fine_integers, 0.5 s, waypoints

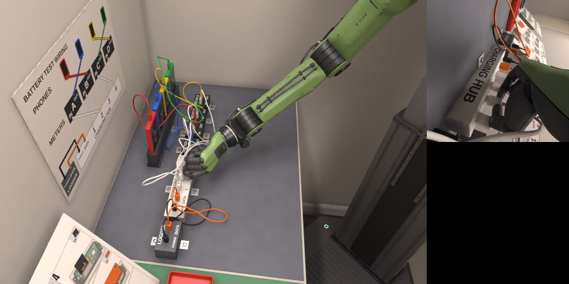R 494 -406 57, 68 -64 -37, 69 72 1, 4, tips 17 33 106, 19 60 108, 7 45 63, -10 43 55. Base. Camera 807 157 824, -41 -55 -73, -80 60 0
49394,-40596,5713,7407,18390,-4907,394,1730,3332,10615,1886,5973,10822,666,4479,6295,-1003,4326,5516,0,0,0

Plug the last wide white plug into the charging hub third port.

49099,-40775,5289,7434,18486,-4976,0,2113,5239,9522,2263,4057,9430,668,4477,6304,-1004,4329,5509,4,0,-5
